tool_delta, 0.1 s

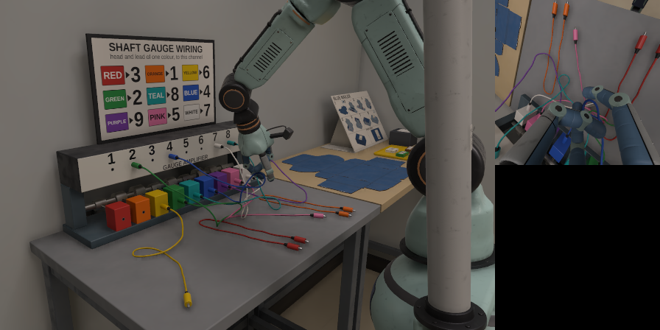R 56 302 985, 33 89 31, -64 45 -62, 26, tips 0 29 102, 15 9 146, -15 8 146. Base. Camera 1295, 0 27 96, 100 -1 0

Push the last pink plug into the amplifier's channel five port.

R522479537502516530499t500500500i500500500m500500500
